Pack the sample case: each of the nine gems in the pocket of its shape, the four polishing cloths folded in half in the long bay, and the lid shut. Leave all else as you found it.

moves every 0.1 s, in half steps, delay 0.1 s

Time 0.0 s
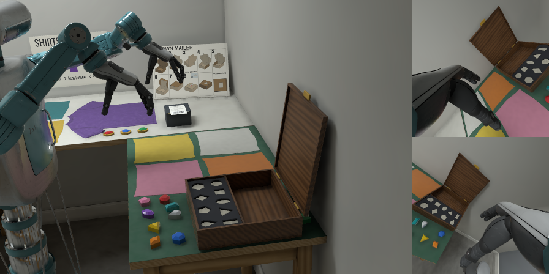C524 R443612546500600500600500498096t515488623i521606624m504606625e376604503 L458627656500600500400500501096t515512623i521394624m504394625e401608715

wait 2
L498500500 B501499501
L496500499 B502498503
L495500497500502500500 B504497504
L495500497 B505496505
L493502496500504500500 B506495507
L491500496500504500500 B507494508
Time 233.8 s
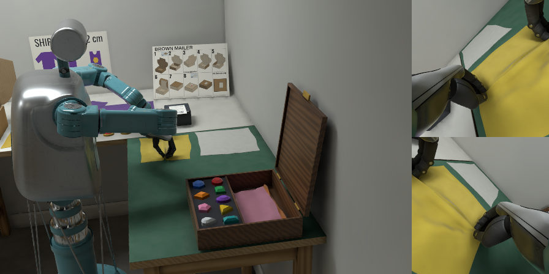C524 R448722703503600501599497515000t516543621i521556624m505557623e457658636 L441722750501600500401501485000t516457622i520443624m504444623e365661799

Lt501489496i500509497
Rt501511496i499490497m500496499
hold
Lt501488495i499510496
Rt501512495i500490496m500496498 Lm500502499
Rm500495498
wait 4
R500502500 L500500500
R500498500 L502496500
R500494500 L502492500500500498500
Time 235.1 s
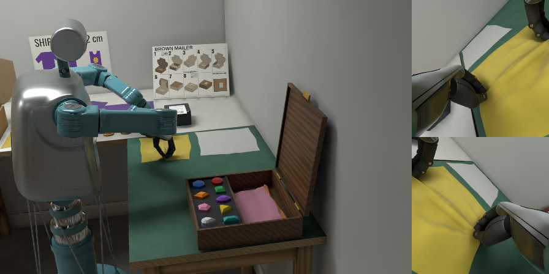C524 R448722703503600501599497515000t516542622i521556625m504555624e457658636 L441722750501600500401501485000t516456622i520443624m504445623e365661799

R502488500 L502486500501500496500
R504480499500500498500i499490496e504482499 L502480500
R504474499 L504474501501500496500
R506470499500500498500 L506468501
R508466500500500498500 L508464502501500496500
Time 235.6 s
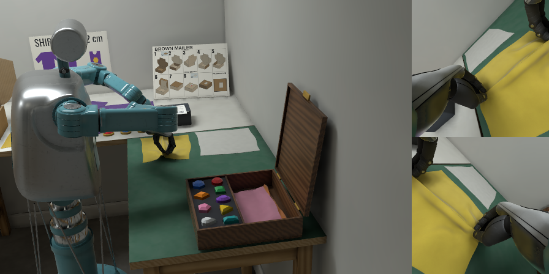C524 R449717703504600501599496515000t516542622i521556625m504555624e457655636 L441717750504600501401504485000t516456622i520443624m504445623e365659799

R512460501501500496500 L510462500
R512458501 L512460501501500496500
R510458500500500498500 L512458501
R512456501499500496500 L510456500501500496500
R515456499499500496500e503468495 L513456497501500496500
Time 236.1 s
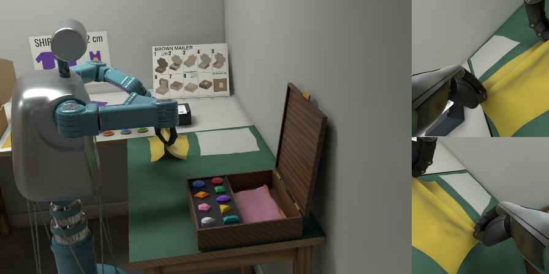C524 R452706703507600501599493515000t516542622i521556625m504555624e458649635 L445706751507600501401507485000t516456622i520443624m504445623e366655800

R517456496501500496500e505466489 L515456497501498496500
R524456493501498494500 L520456492501498496500
R529456490501496494500 L525454489501498494500
R533454489501496494500 L529454488502496492500e530482493
R536454486502496492500 L530454486502496492500e533480491
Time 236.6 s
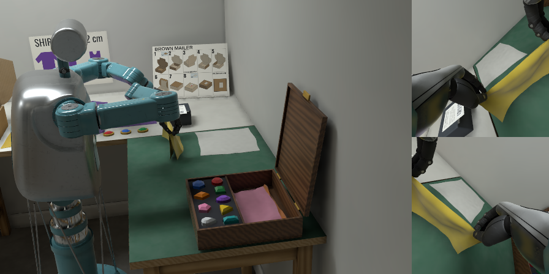C524 R458695701511599502598489517000t516542622i521556625m504555624e460642631 L450695749511599502402511484000t516456622i520443624m504445623e370653799

R538452486502496492500 L530452484501496494500
R539454484502496492500 L531452482501496494500
R541456483501496494500 L533456481502496492500
R540460478501496494500 L534462477500496492500
R544466471501496494500 L536466469501496494500
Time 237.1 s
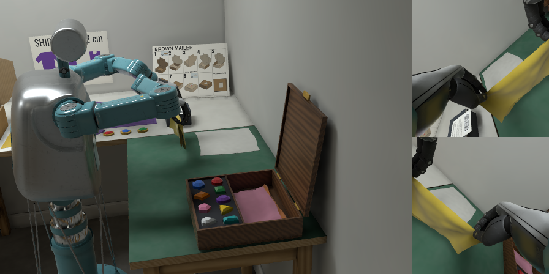C524 R468683697517598504596482520000t516542622i521556625m504555624e461635622 L458683744517598504404518480000t516456622i520443624m504445623e379648796

R545474465501496496500e500482445 L540474462501496496500
R549480458500496498500 L541480456500496498500
R550484454500496498500 L541482454500494498500
R550486454500496498500 L542484452501494496500
R550484454500496498500 L542486450e556486453
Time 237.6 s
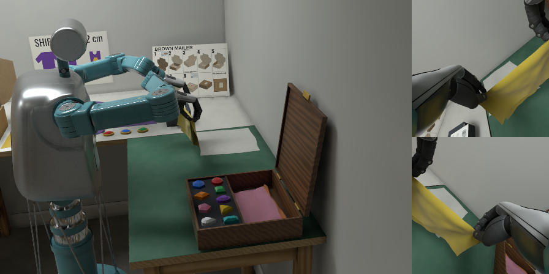C524 R480677687520598505595480524000t516542622i521556625m504555624e461632607 L468677734520598505405520476000t516456622i520443624m504445623e393646787

R550484454501496496500 L542486452500496498500
R550484454501496496500 L542484452500496498500
R550484454500496498500e486496445 L542484452500496498500
R550484454500496498500e484494445 L542484452501496496500
R550484454500496498500 L542484452501496496500
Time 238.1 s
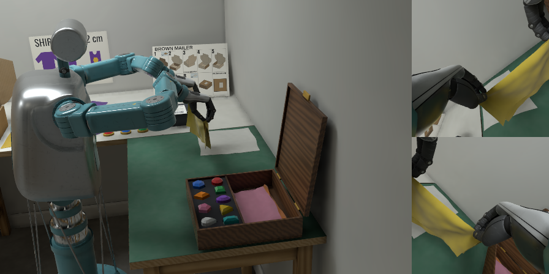C524 R493673675522597506594478527000t516542622i521556625m504555624e458632592 L480673721521598506406522473000t516456622i520443624m504445623e407643775

R550486454500496498500 L542484452500496498500
R544486459500496498500 L539484456500496498500
R537488463500496498500 L531488462500496498500
R526490475 L522492474
R518494486 L514494485500498498500
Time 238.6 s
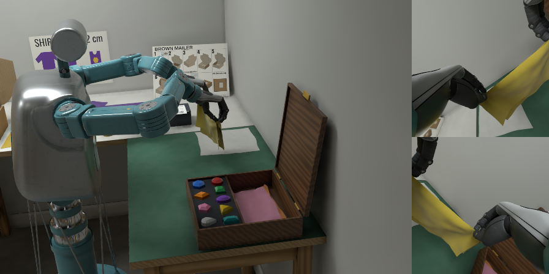C524 R505669664523597508592476531000t516542622i521556625m504555624e454633581 L489669710522597508408524469000t516456622i520443624m504445623e416640761

R508498494
L502500498
hold
hold
R500500500500498500500
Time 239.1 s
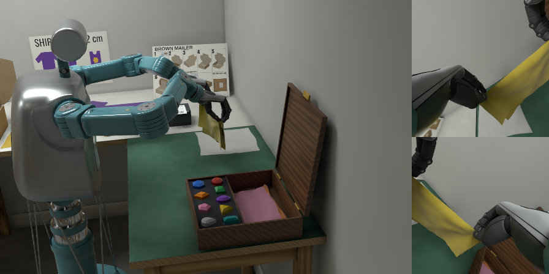C524 R506669662523597508592476531000t516542622i521556625m504555624e453633580 L490669708523597508408524469000t516456622i520443624m504445623e417640758

hold
hold
B500499500
B501494498
B502484494
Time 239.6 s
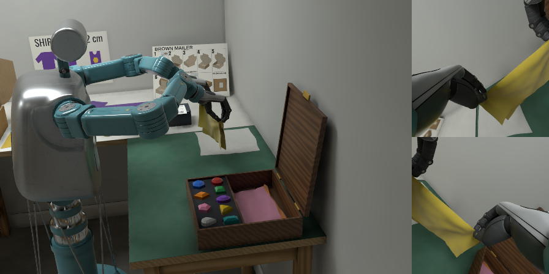C524 R506669662523597508592476531000t516542622i521556625m504555624e453633579 L491669708523597508408524469000t516456622i520443624m504445623e417640758

L501500496 B503472490
B505461486
B506452483
B507444481
B507439479
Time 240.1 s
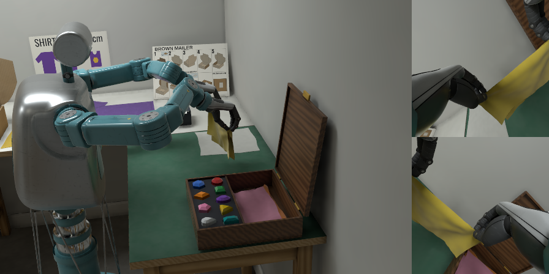C524 R514669637523597507593476527000t516542622i521556625m504555624e457633560 L501669684523597507407524473000t516456622i520443624m504445623e428640740

B507436477
B507436477
B507439478
B507443480
B506449482
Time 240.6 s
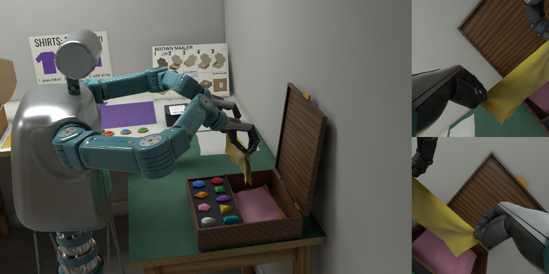C524 R525669591524597505595476519000t516542622i521556625m504555624e462633520 L516669639524597505405524481000t516456622i520443624m504445623e448640701

B505458485
B504469489
B502480493
B501491497
hold
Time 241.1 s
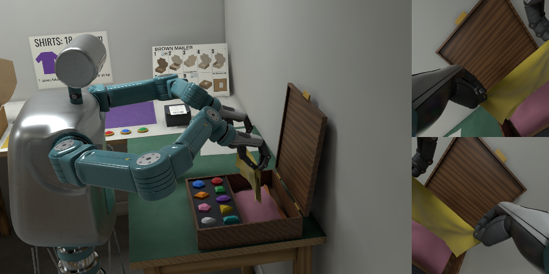C524 R530669566524597504596476515000t516542622i521556625m504555624e463633495 L522669614524597504404524485000t516456622i520443624m504445623e458640677

hold
hold
hold
hold
hold
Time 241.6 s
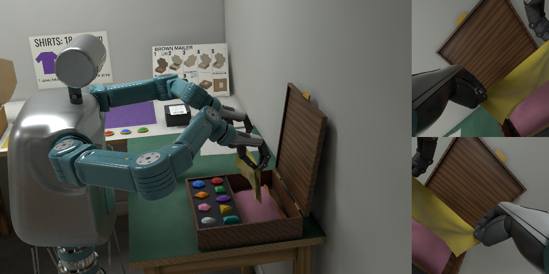C524 R529669567524597504596476515000t516542622i521556625m504555624e463633495 L522669615524597504404524485000t516456622i520443624m504445623e459640677

hold
hold
hold
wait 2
R498504500 L498504500
R496510499500500502500 L496510499500500502500
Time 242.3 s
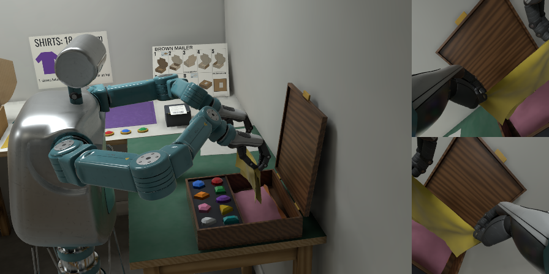C524 R529669567524597504596476515000t516542622i521556625m504555624e463633495 L522669615524597504404524485000t516456622i520443624m504445623e459640677

R494520499499500506500 L494520499499500506500
R490528498498500508500 L490528498498500510500
R488536497498500510500 L488534499498500510500
R486538497499500512500 L488538499500500510500
R488538499499500512500 L488540499499500512500
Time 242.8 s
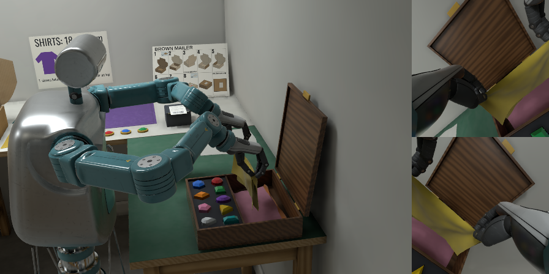C524 R527675566518598503597482515000t516542622i521556625m504555624e463635495 L520675614518598502403518485000t516456622i520443624m504445623e459643677

R490536500498500510500t501513495 L488538497497500512500
R490534498498500508500 L490534498498500510500
R492532498499500506500 L494532499499500506500
R496532499499500506500i499489496 L498532500499500504500
R502532500 L502532500
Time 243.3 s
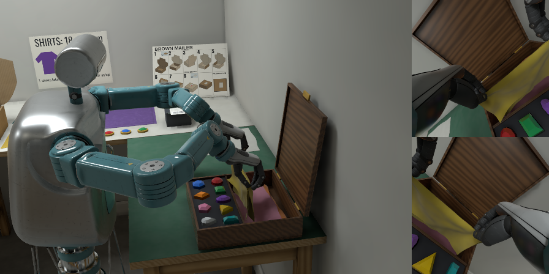C524 R524685566510599501598490515000t516543622i521556625m504555624e463638495 L517685614510600501402510485000t516456622i520443624m504445623e459648677

R506532501500500498500e502508502 L506530501e500508502
R510532502501500496500 L508532502501500496500
R514526501501500494500 L512528503502500492500
R516526502502500492500 L516526504502500492500
R516524504502500490500 L518522502502500492500
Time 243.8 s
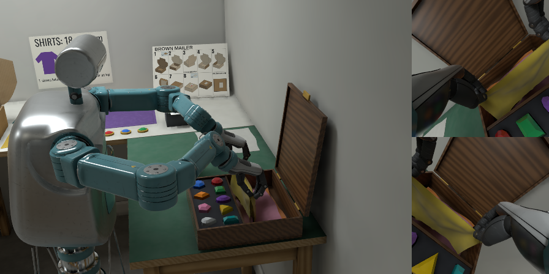C524 R527692566512599502598488515000t516542622i520556625m504555624e464641495 L519693614513599502402513485000t516456622i520443624m504445623e458652677

R516520504502500490500 L518522502502500490500
R518518502502500490500 L518518502502500490500
R520518503502500490500 L519516504500500490500
R522518503500500490500 L521518505500500490500
R524518503501500488500 L523520505503500488500
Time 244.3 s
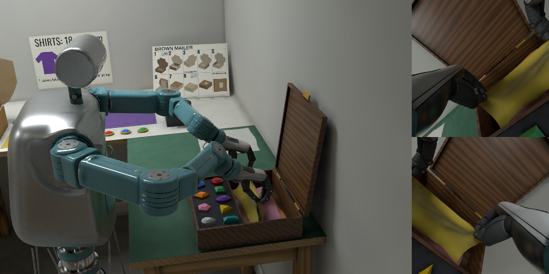C524 R532698567521598503597479515000t516542622i520556625m504555624e465646496 L524698615521598503403521485000t516456622i520443624m504445623e458655676

R526520504503500488500 L524520503503500488500
R526522504503500488500 L526520504501500488500
R526520504503500488500 L526520504501500488500
R526520504501500488500 L526522504503500488500
R524520503501500488500 L524520503503500488500
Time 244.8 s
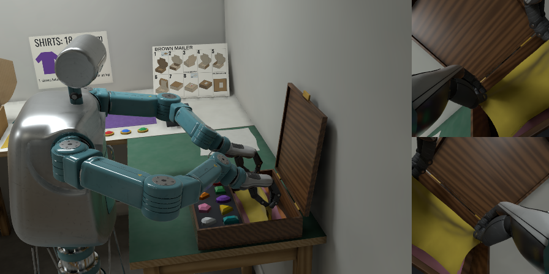C524 R539703568531595505594469514000t516542622i520556625m504555624e466651498 L531703616531595505406531486000t516456622i520443624m504445623e458659675

R524520503503500488500e504514511 L524520503501500488500
R522518503503500488500 L521518505501500488500
R521516505503500488500 L519518504502500490500
R519518504502500490500 L519518504502500490500
R518516502502500492500 L520514503502500490500
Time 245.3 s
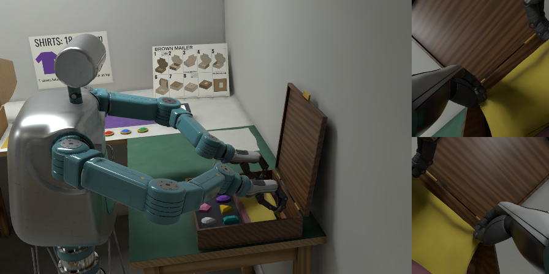C524 R545707569540591506590459514000t516542622i520556625m504555624e467655501 L538708617540592506409540486000t516456622i520443624m504445623e457663673

R516512502502500492500 L516512502500500492500
R514508501502500492500 L514510503501500494500e501502494
R512508503 L512508503501500494500e503500495
R510506502499500496500 L510504502
R508504502 L506504501
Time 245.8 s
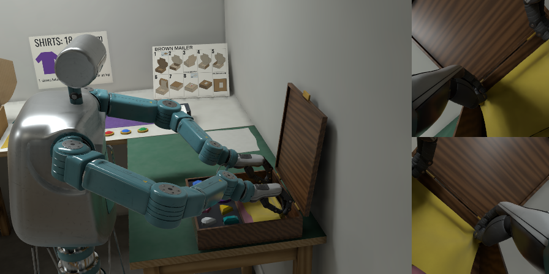C524 R549710570545589507588454513000t516542622i520556625m504555624e467659503 L542710618546589507412546487000t516456622i520443624m504445623e457665671

R504502501500500498500 L504502501500500498500
hold
L502500500
hold
hold
hold
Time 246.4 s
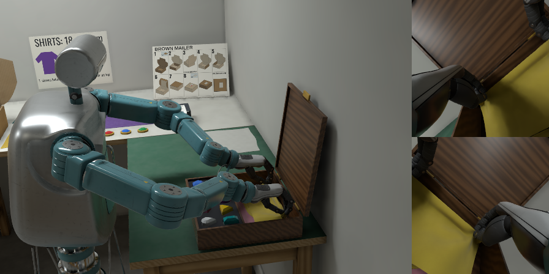C524 R550711570546588507587453514000t516542622i520556625m504555624e468660504 L543711618546588507413547487000t516456622i520443624m504445623e457665670

hold
hold
R498500500
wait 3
R504502501500500498500 L504502501500500498500
R508502502501500496500 L506502501
R510502502 L508504500500500498500
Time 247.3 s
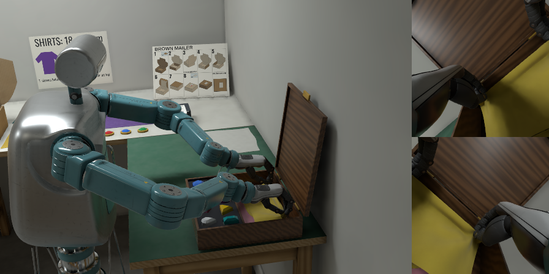C524 R551711570547588507587452513000t516542622i520556625m504555624e468661504 L543711618547588508413548487000t516456622i520443624m504445623e457665670

R508502502 L508502500t501491497i500510497m500502500
Rt501509497i500492497m500498499 L504502501t501493497i500508497m500501500
R498500500t500498500i501499499m500502500 L498500500t500494498i500507498
R494500499t499492502i501504500m500505501 L494500499t500498499i500504498m500499500
R495500497t499491502m500505501 L494500499t499505501i500499500m500496501
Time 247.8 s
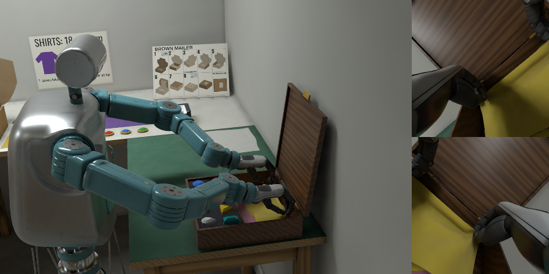C524 R551711570548587508586452513000t516542622i521556625m504556624e468661505 L544711618548588508413548487000t516456622i521443625m504445623e457665669

R494500499t499488502i500508501m500507501 L494502499t499513503i500494501m500492502
R494500499t500494501i500504501m500504501 L494502501t499511503i500496501m500495502
R494500501t500493500i500506500m500506500 L494500501t500513502i501491501m500492501
R494500499t500498500i500502500m500502500 L494498499t500504500i500498500m500498500
R496494499t500495500i500505500m500505500 L496494499t500506500i500494500m500494500
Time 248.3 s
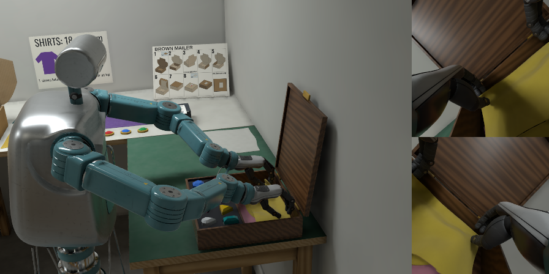C524 R550711570548587508586451513020t515529624i521564625m504564625e467661503 L543711618548588508413548487018t515470625i521437626m504436625e457666670

R498488500t500498500i500502500m500502500 L498488500t500501500i500499500m500499500
R496478499t500495500i500505500m500505500e501482496 L498478500t500505500i500495500m500495500
R496470499t500498500i500502500m500502500e501478494 L496470499t500502500i500499500m500499500
R494462499t500494500i500506500m500506500e500476492 L494460499t500507500i500494500m500494500
R494456501t500498500i500502500m500502500 L492456498t500501500i500499500m500499500
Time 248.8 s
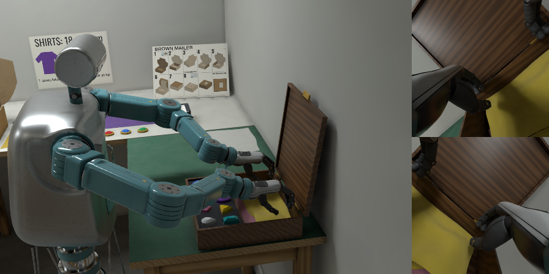C524 R549706570548587508586451513029t515525624i521569625m504569625e467658502 L542706618548588508413548487027t515474625i521432626m504432625e457664671

R494454499t500493500i500506500m500506500 L492454498t500506500i500494500m500494500
R492458498 L494460499t500505500i500494500m500495500
R496474499 L498474502
hold
hold
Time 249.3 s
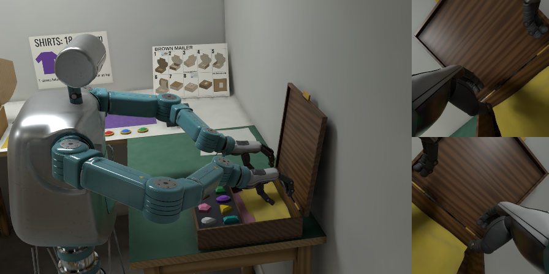C524 R547697570548587508586452513042t515518624i521575625m504575625e467653500 L540697618548588508413548487041t515481625i521424626m504425625e458659673

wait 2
R497500505500502502500 L499498504500502502500
R493500513499502504500t501501500 L497498512499502504500i500501500
R488496524501504506500 L495496523499504506500e496486528
R484494535500506510500 L494496536500506510500
R479494545499508514500 L494496546501508515500
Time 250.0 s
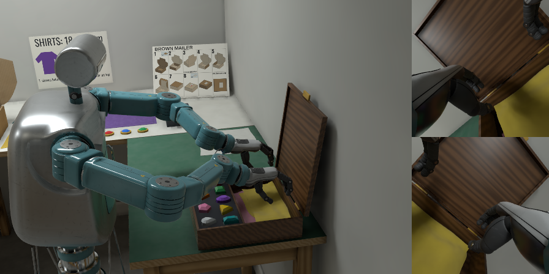C524 R545696573545589507588455511042t515518624i521575625m504576625e469653504 L539696621545589506412545489042t515482625i521425626m504425625e457657679

R476494550498508516500e523484544 L492496552500508518500
R476494552500508516500e522484546 L490494551498510518500
R474494551500510516500e521486550 L490492551498510516500
R474496551500510516500 L490494551500508516500
R476496552498508516500 L490496553500508518500
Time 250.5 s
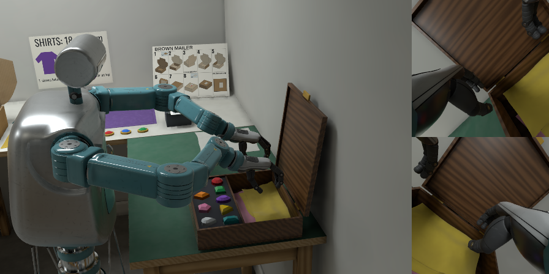C524 R539695586532595503595468504042t515519624i521575625m504576625e474649516 L537695634532595503405532496042t515482625i521425626m504425625e453653691

R476500552498508516500 L490502551500510518500
R476504552498510516500 L492504554498510516500e482482535
R474508551500510516500 L492506554498508516500
R474510551500508516500 L490508551500508518500
R474510551500508516500 L491510549500508518500
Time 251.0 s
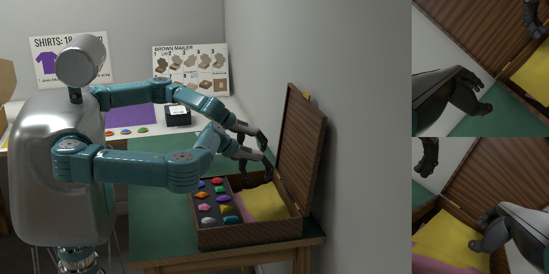C524 R532696598519598501598481497042t515519624i521575625m504576625e477649528 L534696646518598501402518503042t515482625i521425626m504425625e449649699

R476508552500508516500e505496561 L492510552500508516500
R479508546499508514500 L491510547498508516500
R483508539499508512500 L493508541499508514500
R485506527500504510500 L496504528500506510500
R492504517501502506500 L498502518
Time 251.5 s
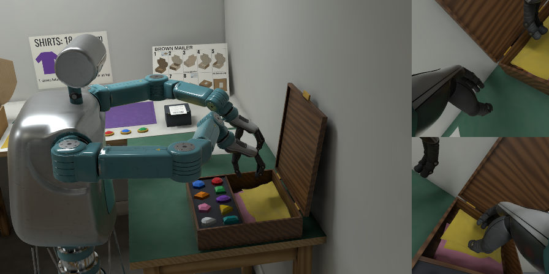C524 R526698611506600500599494490042t515519624i521575625m504576625e478649542 L531698659503600499401503510042t515482625i521425626m504425625e446649704

R496500509 L498502508502500502500
hold
R500500500
hold
hold
B501503501
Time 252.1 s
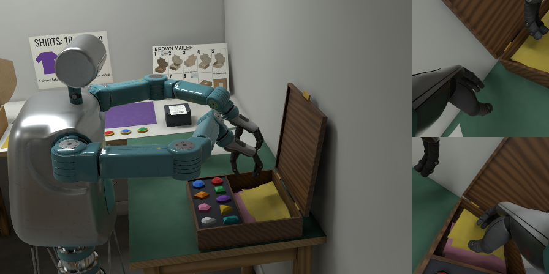C524 R525699613503600500599497489042t515519624i521575625m504576625e478650545 L531699661501600500401501511042t515482625i521425626m504425625e445648704

B502512505
B504524511
B507536517
B509546522
B510554526
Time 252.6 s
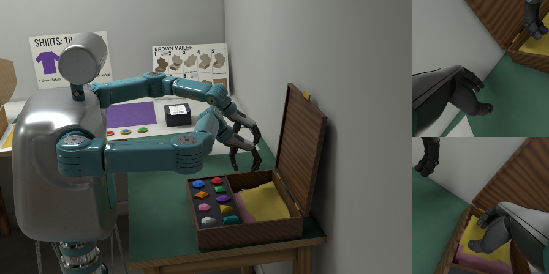C524 R524699631503600500600497493042t515519624i521575625m504576625e481650565 L529699679501600500400501508042t515482625i521425626m504425625e441648722

B510559528
B511562529
B511562529
B511560528
B510555526
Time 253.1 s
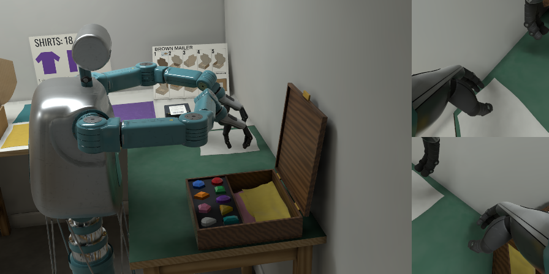C524 R521699675503600500600497502042t515519624i521575625m504576625e484650601 L520699724501600500400501498042t515482625i521425626m504425625e430648755

B508547523
B507537518
L501498496 B505525512
B503513506
hold
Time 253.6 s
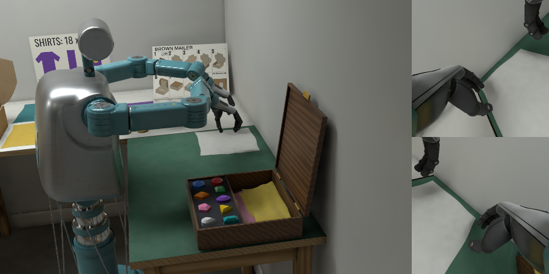C524 R514699711503600500599497510042t515519624i521575625m504576625e483650634 L510699759501600500400501490042t515482625i521425626m504425625e417648783

hold
hold
hold
hold
hold
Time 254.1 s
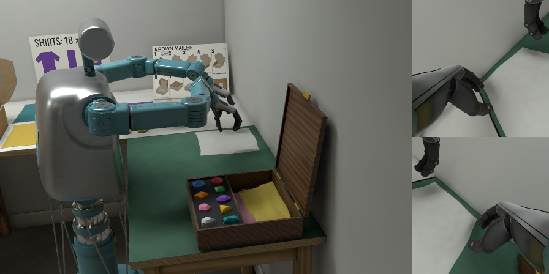C524 R514699712503600501599497510042t515519624i521575625m504576625e483650635 L510699760501600500401501490042t515482625i521425626m504425625e417648783

hold
R500504500 L500504500
R502510500 L500510500
R502520500 L502520500
R502528502 L502528502
R503536503 L502536502
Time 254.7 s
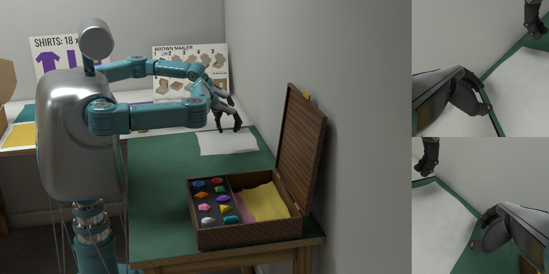C524 R515701712503600501599497510042t515519624i521575625m504576625e483651635 L510701760501600500401501490042t515482625i521425626m504425625e417649783

R504540501 L503542503
R504542501 L504542501
R503544503 L503542503
R503542503 L503540503
R503540503 L502542502
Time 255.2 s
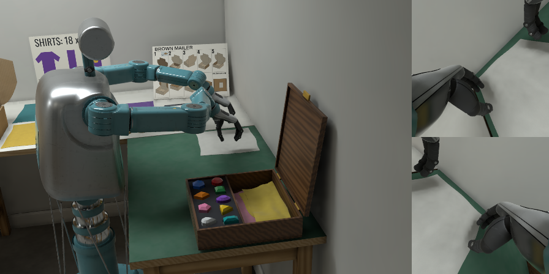C524 R516711712503600501599497510042t515519624i521575625m504576625e482657636 L511711760501600500401501490042t515482625i521425626m504425625e418655782

R504534501 L502536500
R500530500e497508503 L502530500
R500520500 L500520500
R500512500 L500514500
R500512500 L500510500
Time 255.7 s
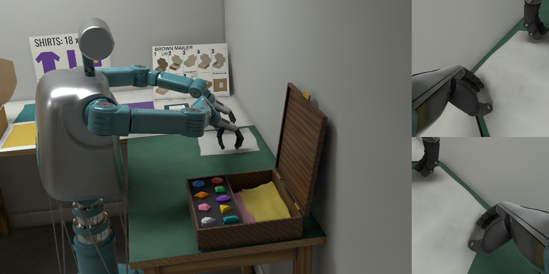C524 R516720713503600501599497510042t515519624i521575625m504576625e481660637 L511720761501600500401501490042t515482625i521425626m504425625e418659781

R500512500 L500510500
R500510500 L500510500
R500508500 L500508500
hold
L500504500
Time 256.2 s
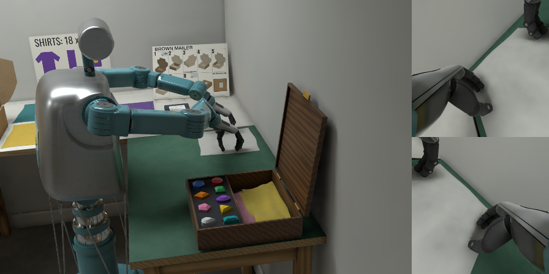C524 R516722713503600501599497510042t515519624i521575625m504576625e481661637 L511722761501600500401501490042t515482625i521425626m504425625e418660780

hold
Rt500499500
hold
Rt500502500i500499500m500499500 Lt501497500i500502500m500501500
Rt500508499i500495499m500497499 Lt501493499i500505499m500502499
Rt501515498i500491499m500495499 Lt501489498i500507499m500504499
Rt501517497i500490498m500495499 Lt501488498i500507499
Rt502518496i499490498m500494499 Lt501485497i500508498m500505499
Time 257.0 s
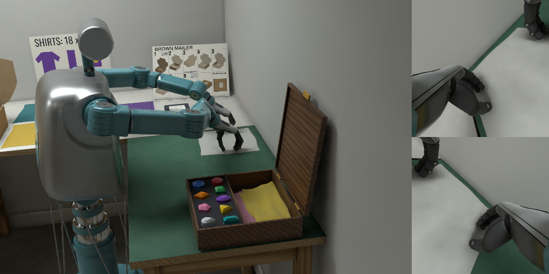C524 R516722713503600501599497511027t515528623i521568624m504571624e480662637 L511722761501600500401501490030t515475623i521431625m504428624e418660780

Rt501512497m500495499 Li500507499m500505500
Rt500503500i500498500m500497500 Lt500494499i500504499
Rt499496502i500501502 Lt500501501i500500501
Ri500502502m500499501 Lt499511503i500494502m500500501
Rt499493502i500503501m500500501
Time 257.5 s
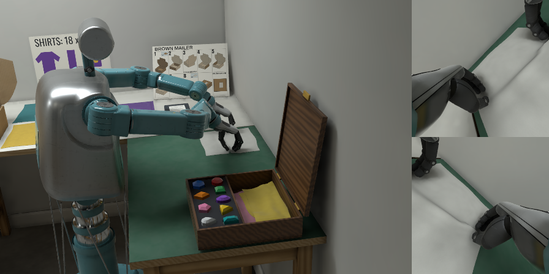C524 R516722713503600501599497510014t516536622i521563624m504568624e480662637 L511722761501600500401501490017t516466622i521436624m504431625e419660780

Rt499494502i501503501m500502501 Lt500504501i500498500
Rt499491502i501504501m500499501 Lt500495500i500502500m500501500
Rt500495502i500502501m500501501 Lt501489498i500506499m500503499
Rt500501501i500498500m500499500 Lt501483496i500510498m500505499
Rt501507499i500494499m500498499 Lt501484495i500509497m501506498
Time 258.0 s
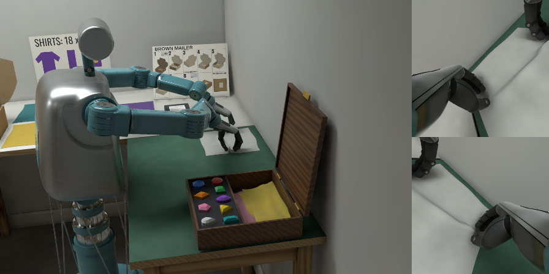C524 R516722713503600501599497510020t515532624i521566626m504568625e481662637 L511722761501600500401501490013t516464623i521438624m504433625e418660780

Rt501508498i500493498m500496499 Lt501492497i500505498
Rt501505499i500496499 Lt499513503i500493502m500501501
Rt501507498i500496499m500497499 Lt499513504i500494503m500501502
Lt499508503i500495502m500497501
Rt501510496i499494498m500496499 Lt500502501i500498501m500500501
